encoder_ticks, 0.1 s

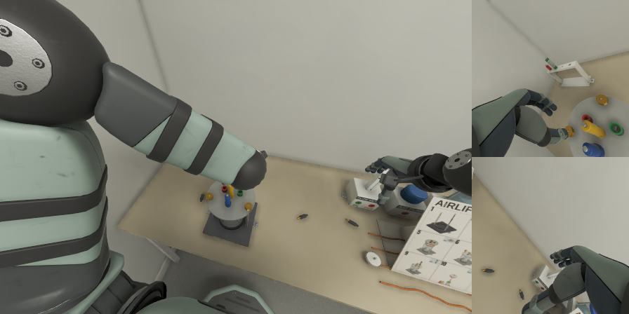R joints 168 44 31 126 52 -8 -20, 455 -249 360, 1 0 -100, 100 0 1, 81, tips 13 -10 103, 18 89 104, 3 90 105, -11 90 102. L joints 154 2 47 127 66 -22 68, 413 156 300, 5 0 -100, -54 -84 -3, 34, tips 12 -15 105, 20 -61 106, 5 -61 105, -8 -33 55. Torso joints 744. Base. Camera 131 20 717, 66 19 -73, 27 -96 0
3962,2544,2404,3485,2634,1962,1825,81,13,-10,103,18,89,104,3,90,105,-11,90,102,3802,2066,2581,3498,2794,1798,2823,34,12,-15,105,20,-61,106,5,-61,105,-8,-33,55,744,0,0,2048

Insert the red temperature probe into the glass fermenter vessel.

3956,2541,2404,3481,2632,1963,1825,81,13,-10,103,18,89,104,3,90,105,-11,90,102,3802,2137,2493,3460,2769,1872,2653,33,12,-16,104,20,-62,106,5,-62,105,-9,-34,55,744,0,0,2048
